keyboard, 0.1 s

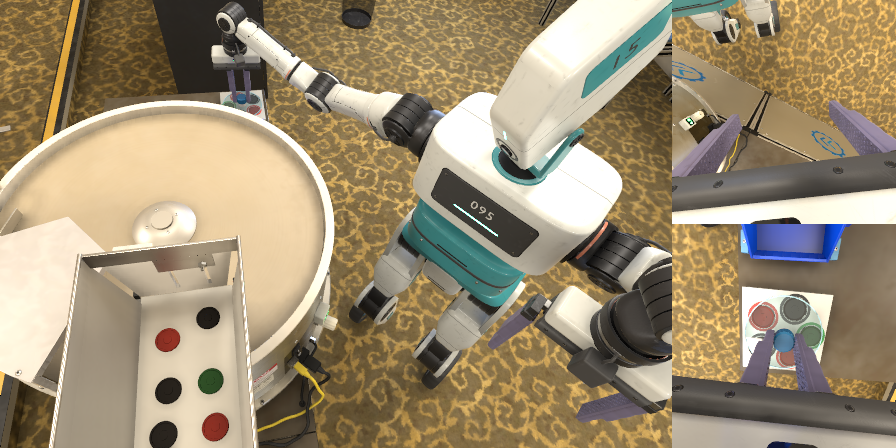R -207 927 1030, 0 100 0, -99 0 -13, 28. L 334 576 137, 0 100 0, 74 0 -67, 128. Base. Camera 975, 8 84 53, 100 -9 0

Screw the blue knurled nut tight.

R> e11 x28
